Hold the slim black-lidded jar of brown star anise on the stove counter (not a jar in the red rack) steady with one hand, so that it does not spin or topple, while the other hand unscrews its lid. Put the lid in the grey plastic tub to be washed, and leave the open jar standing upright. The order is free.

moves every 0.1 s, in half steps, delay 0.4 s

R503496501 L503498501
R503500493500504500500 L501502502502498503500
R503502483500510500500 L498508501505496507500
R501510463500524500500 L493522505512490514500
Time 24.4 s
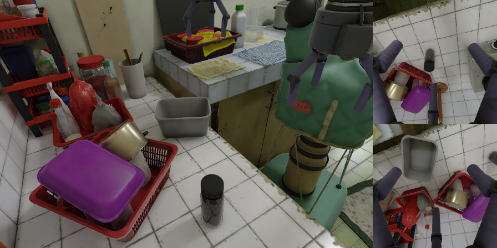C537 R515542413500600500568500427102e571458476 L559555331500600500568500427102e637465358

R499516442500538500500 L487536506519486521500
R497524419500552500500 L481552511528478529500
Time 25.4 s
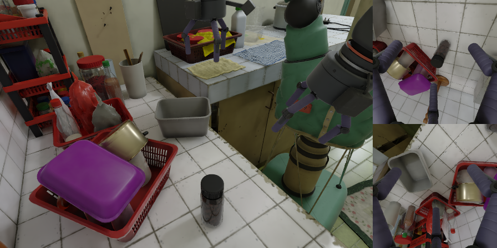C537 R514551387501600501517500402102e562463458 L551572335466590526577543452102e640470350

R495540391498574501500 L472576505532450536500
R495542394498572501500 L472574505530450535500
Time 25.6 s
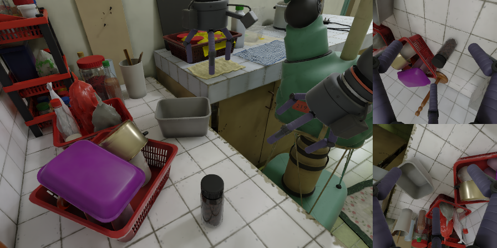C537 R513554377500600501494501400102e559467450 L548579336452582532576557468102e641474346

R494546397498572501500 L470574502527448535500
R494554397498574501500 L468574500527446535500
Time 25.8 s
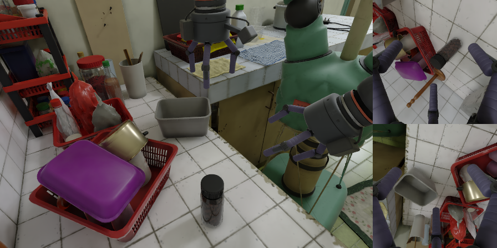C537 R513558366500600501471501404102e556471441 L546586336439572533572568485102e641480343

R494560397498576501500 L466576497523442537500
R494568400498578501500 L467576494522440538500
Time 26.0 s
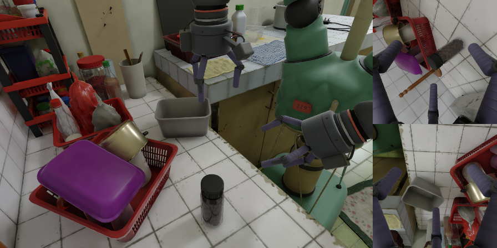C537 R512561357501600501452501412102e555476433 L543593336428562530566575502102e641487343

R494576411499576503500 L468572493519442538500
R496580425499570503500 L472566491517446535500
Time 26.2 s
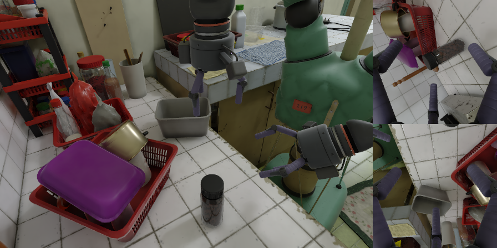C537 R512566348501600501434501425102e553482425 L540599336418553524557580517102e640495343

R497576446498560501500 L475554493512452531500
R498568465497550502500 L481542494508460526500
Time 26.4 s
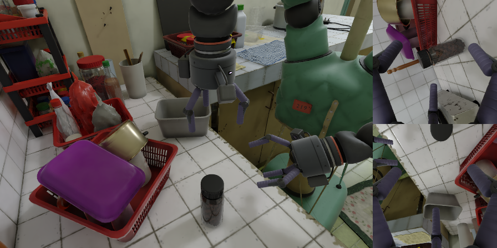C537 R512571339501600501419501441102e553489416 L537606336410542513544584532102e639505344

R497550482497538502500 L486530497506470520500
R500536493498526501500 L491518497503480515500
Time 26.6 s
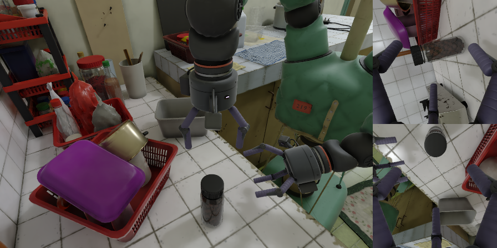C537 R511578332501600501408501460102e552498409 L535612335405532500529585543102e637515346

hold
R501508502 L497502499
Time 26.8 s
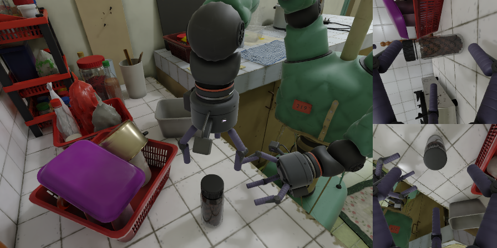C537 R511584327501600501403501476102e552506403 L532617334404525489516586549102e634523348

hold
hold
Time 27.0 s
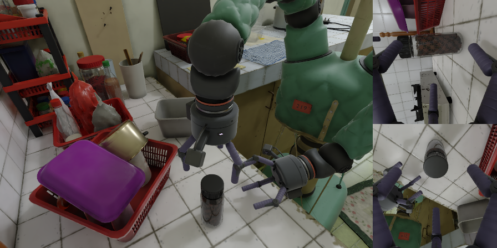C537 R511589325500600500401500487102e552510401 L531620334404520481507585552102e631529350

hold
L501496502
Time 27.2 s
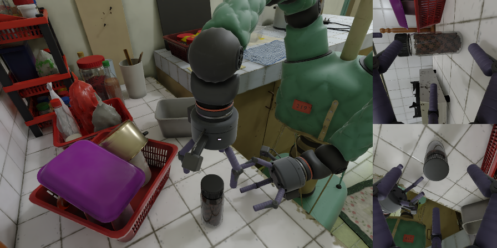C537 R511591325500600500400500491102e552512401 L531621334404518479504585552102e630532351

hold
R501496504 L501494502
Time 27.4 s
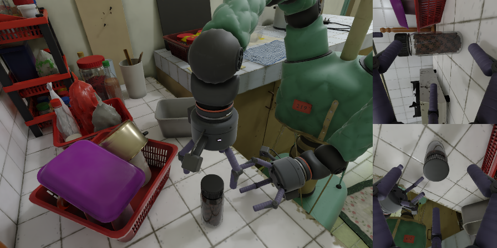C537 R511591325500600500400500491102e552512401 L531621334404517478504585552102e630532351

R502494506 L501492504
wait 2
R502496503
hold
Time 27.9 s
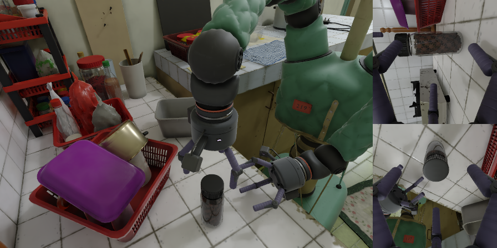C537 R511591325500600500400500491102e552512401 L531621334404517478504585552102e630532351

hold
R501502502500500500472 L492500498
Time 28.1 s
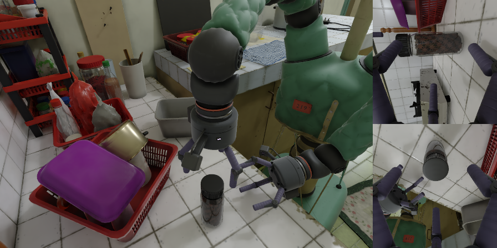C537 R511591326500600500400500491102e552511401 L531620334404517478504585552102e630532351

R501508502 L479504498
R501522502 L458510492
R499532503 L440514488
R499540503 L429516486
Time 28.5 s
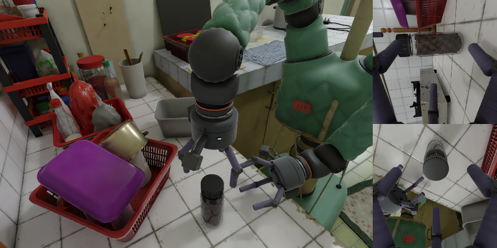C537 R511591326500600500400500491102e552511401 L531620334404517478504585552102e630532351

R499540503498500501500 L425516484502498499500
R499536503 L431510485
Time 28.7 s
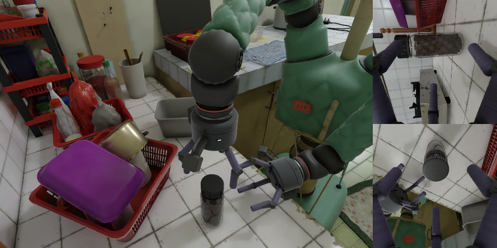C537 R511592325500600500400500491099e552512401 L529621333404517478504585552102e629533351

R501532502 L436506486500498500496
R501526502 L448502488500500500500
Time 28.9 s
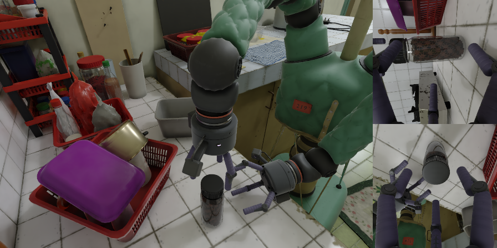C537 R511595325500600501400500491074e552513400 L523622332404517478503585552102e626535351

R501522502 L458500488
R501514502 L470498492
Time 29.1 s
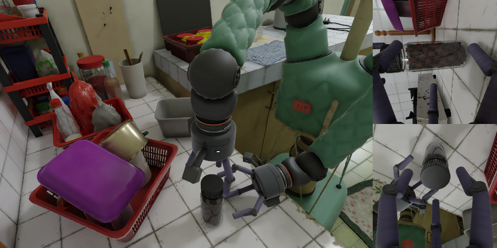C537 R510599325500600500400500491074e551515400 L517624331404517478503585552102e622538352

R501508502 L479496495
hold
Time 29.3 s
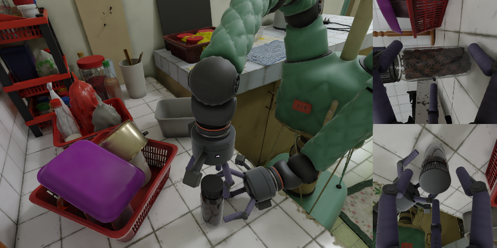C537 R510601325500600500400500491074e551516400 L511625329404517478503585552102e619541353

hold
hold
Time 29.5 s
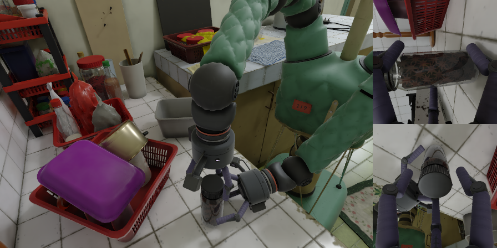C537 R510604325500600500400500491074e551518400 L508625328404517478503585552098e617543353

R502496503500500500460 L501498502500500500461
R502496503500500500460
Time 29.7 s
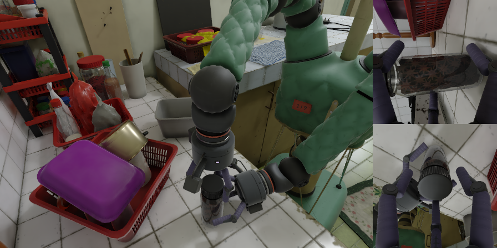C537 R510604325500600500400500491074e551518400 L506625328404517478503585552098e615543353

R502496503500500500460
hold
R502498503500500500463 L501496502
hold
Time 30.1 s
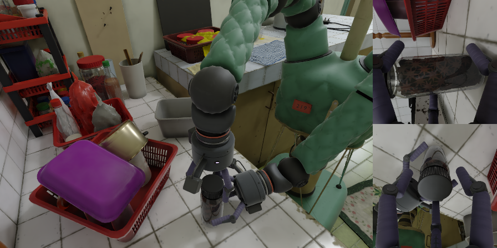C537 R510605325500600500400500491074e551519400 L506625328404517478503585552098e615544353

hold
hold
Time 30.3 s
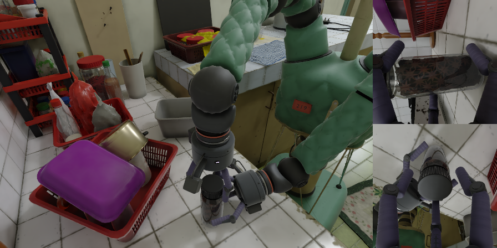C537 R510605325500600500400500491068e551519400 L506625328404517478503585552094e615544353

hold
hold
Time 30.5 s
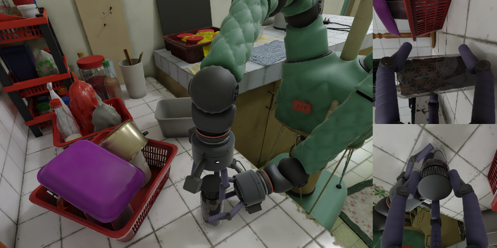C537 R510604325500600500400500491051e551518400 L506625328404517478503585552078e615544353

R501498502500482500500
R501498502501458502500
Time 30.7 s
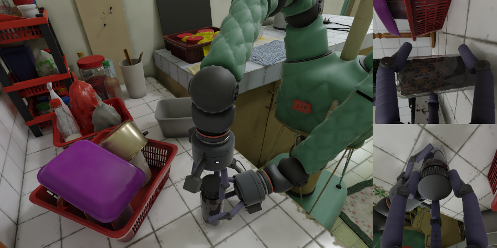C537 R510604325500600500400500491051e551518400 L506625328404517478503585553078e615544353

R501498502501428502500
R502498503500406500500
R502496503500384500500
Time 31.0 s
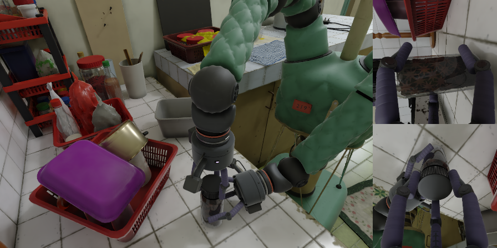C537 R510604325500600500400500490051e551518400 L506625328404517478503585553078e615544353

R502496503500370500500
R501496502500362500500
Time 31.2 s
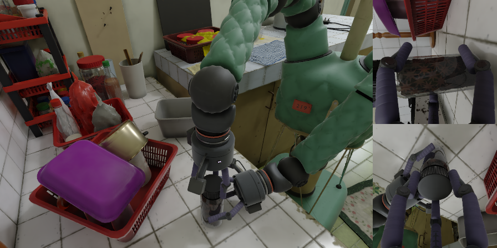C537 R510604325500600500403500478051e551518400 L506625328404517478503585553078e615544353

R501496502500358500500
R501496502500358500500
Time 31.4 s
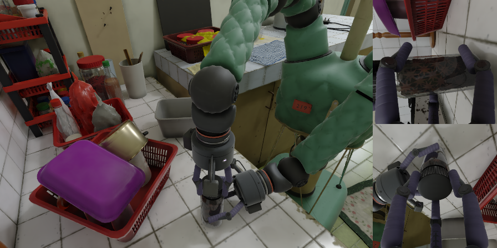C537 R510604325500600500413500451051e551518399 L506625328404517478503585553078e615544353

R502496503500356500500
R502496503500356500500
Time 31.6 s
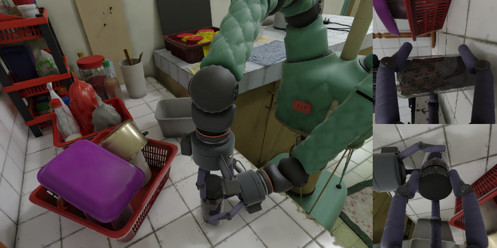C537 R510604325500600500437500422051e551518400 L506625328404517478503585553078e615544353

R501496502500356500500
R501496502500358500500
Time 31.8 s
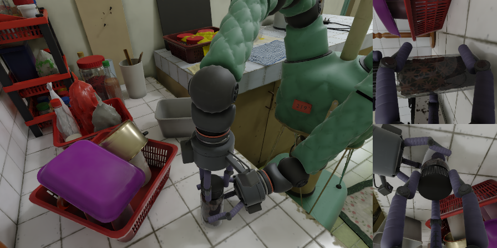C537 R510604325500600500473500404051e550518399 L506625328404517478503585553078e615544353

R501496502500358500500
R502496503500356500500
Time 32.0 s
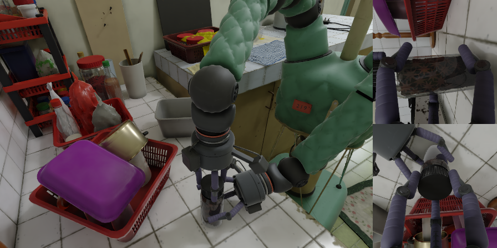C537 R510604325500600500514500401051e550517399 L506625328404517478503585553078e615544353

R502496503500356500500
R502496503500356500500
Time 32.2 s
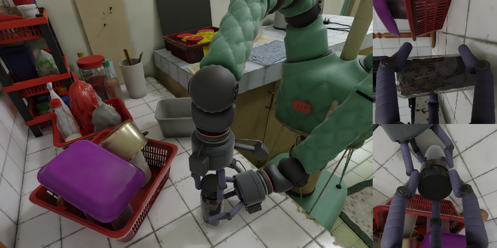C537 R510604325500600500553500415051e550517399 L506625328404517478503585553078e615544353

R502496503500356500500
R502498503502356499500
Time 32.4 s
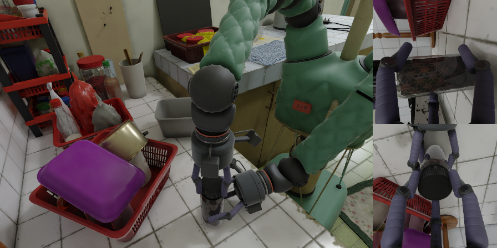C537 R510604325500600500582500443051e550517399 L506625328404517478503585553078e615544353

R502498503502358499500
R502498503502358499500
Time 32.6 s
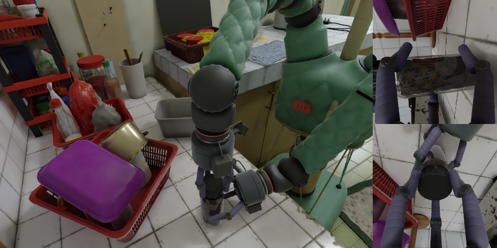C537 R510604325500600500598500482051e550516399 L506625328404517478503585552078e615544353

R502498503500358500500
R502498503500356500500
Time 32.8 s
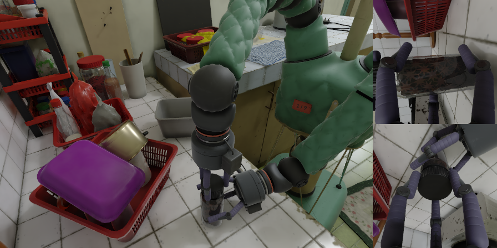C537 R510604325500600500597500523051e550516400 L506625328404517478503585552078e615544353

R502498503500358500500
R502498503503370501500
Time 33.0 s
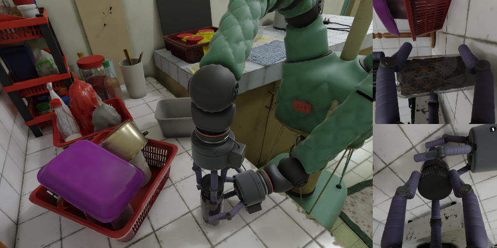C537 R510604325500600500580500560051e550516399 L506625328404518478503585553078e615544353

R502496503503384501500
R502494503501408502500
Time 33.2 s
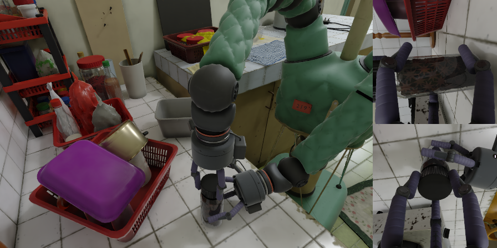C537 R510604325500600500540500592051e550515399 L506625328404517478503585553078e615544353

R502490503500432500500
R501490502500460500500
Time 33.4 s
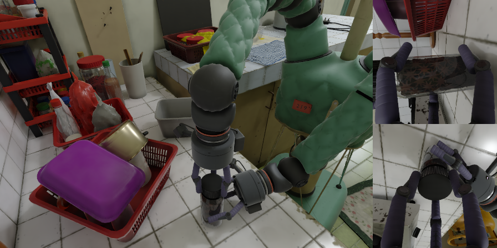C537 R510604325500600500511500599051e550515400 L506625328404517478503585552078e615544353

hold
hold
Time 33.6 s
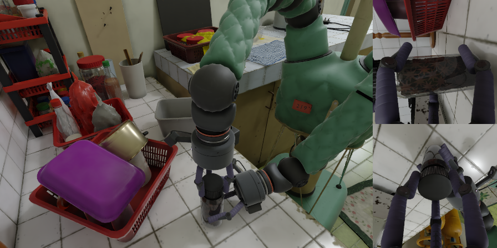C537 R510604325500600500479500598051e550515399 L506625328404517478503585553078e615544353

R501496502500498500500
hold
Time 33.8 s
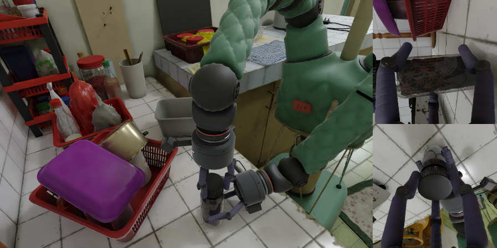C537 R510603326500600500461500592051e550515399 L506625328404517478503585552078e615544353

hold
hold
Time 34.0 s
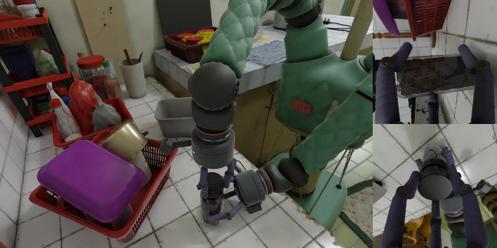C537 R510603326500600500456499590051e550515399 L506625328404517478503585553078e615544353

R501486502
R501476502
R501456502
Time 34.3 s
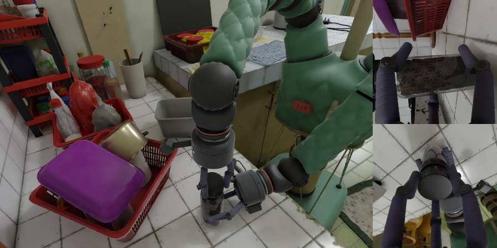C537 R510603326500600501456499590051e550515399 L506625328404517478503585553078e615544353

R502440506
R497426527500504500500
R492424555500506500500 L501498502500500500518
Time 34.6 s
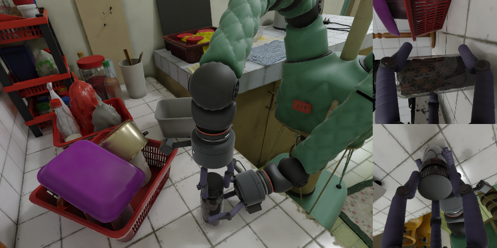C537 R510603326500600501456499590051e550515399 L506625328404517478503585553078e615544353

R483444595500510500500
R475468629500514500500
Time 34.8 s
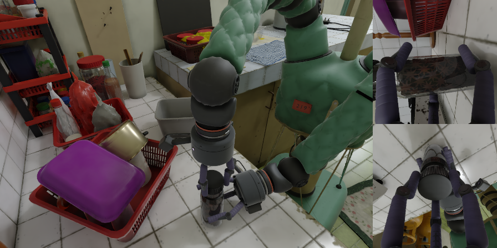C537 R510600325500600500456500590051e550513400 L506625328404517478503585553078e615544353

R471488654502518499500
R467494667502520499500 L501496502
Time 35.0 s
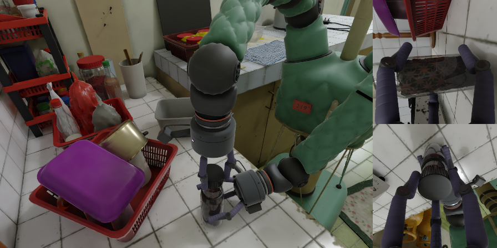C537 R510594326500600500456500590051e550509401 L506625328404517478503585553078e615544353

R468494671502522499500
R469496673500524500500
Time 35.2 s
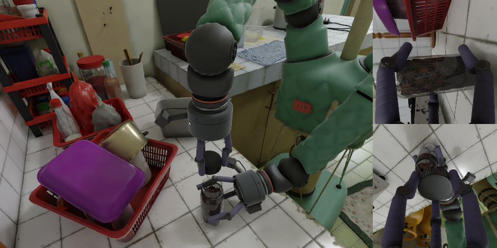C537 R508589333499600500459500591051e549502407 L506625328404517478503585553078e615544353

R469496673500524500500 L508494502
R466498672500524500500 L515492504
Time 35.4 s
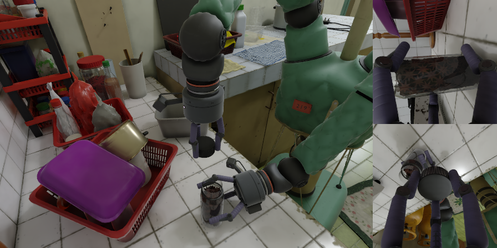C537 R506588345499600500463500593051e546494416 L506626328404518478504585553092e615544353

R468496671502524499500 L530490508
R468496671503524501500 L545484512500500500506
